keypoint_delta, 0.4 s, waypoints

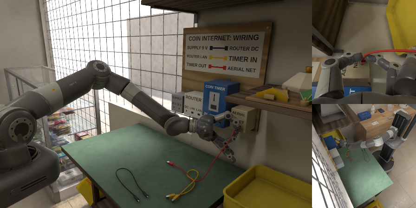R 348 351 838, 98 1 -21, -1 100 0, 4, tips 0 -15 158, 30 125 157, 0 12 158, -30 125 157. Camera 1384, 0 27 96, 100 0 0

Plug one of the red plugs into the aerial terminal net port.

R506499508501503503501494503t500509496i500491507m500489495r500491507
